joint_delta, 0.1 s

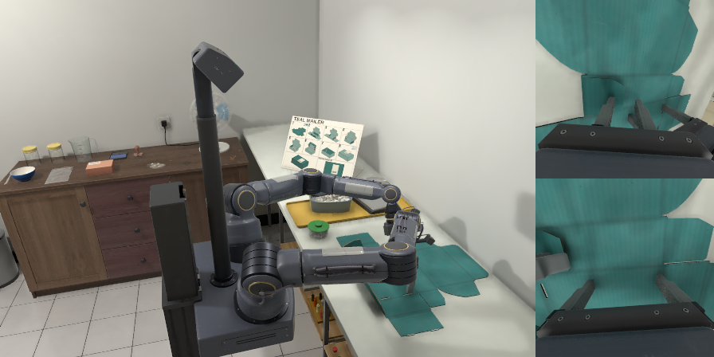R joints 15 80 58 73 -82 79 55, 564 -56 15, 1 0 -100, -1 -100 0, 110. L joints 24 88 74 59 -71 73 30, 619 39 34, -2 -50 -87, -2 -87 50, 36. Torso joints 581. Base. Camera -96 -1046 935, 19 88 -43, 97 -23 -4

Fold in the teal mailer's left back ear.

R503510494497497493496501 L497503497494501496497500 T499 B500500500
